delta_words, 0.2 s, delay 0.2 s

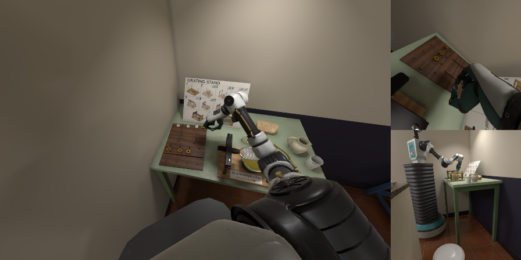R 96 559 494, 2 100 0, -99 2 10, 7, tips 18 30 107, 18 61 109, 7 44 64, -10 42 57, -21 41 53. Base. Head -26 49. Camera 1548, 0 75 66, 100 0 0

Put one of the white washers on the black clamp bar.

R right 74 up 37 near 44 ccw 18 tipleft 1 close 7t499504498i502494496m500500500r500500500l500500500 B500500500
